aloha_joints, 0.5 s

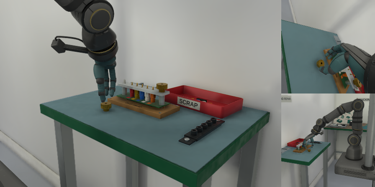R joints 1 -9 12 132 35 26 -49, 409 126 42, 0 0 -100, 84 54 0, 36, tips 13 15 104, 20 64 105, 5 63 106. Torso joints 386. Base. Camera 39 -319 206, 72 64 -27, 67 -74 0
[0.017, -0.156, 0.215, 2.302, 0.615, 0.448, -0.853, 0.45, 0.013, 0.015, 0.104, 0.020, 0.064, 0.105, 0.005, 0.063, 0.106, 0.386, 0.000, 0.000, 0.000]

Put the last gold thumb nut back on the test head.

[-0.001, -0.120, 0.203, 2.333, 0.668, 0.397, -0.917, 0.44, 0.013, 0.015, 0.104, 0.020, 0.063, 0.105, 0.005, 0.064, 0.106, 0.386, 0.000, 0.000, 0.000]
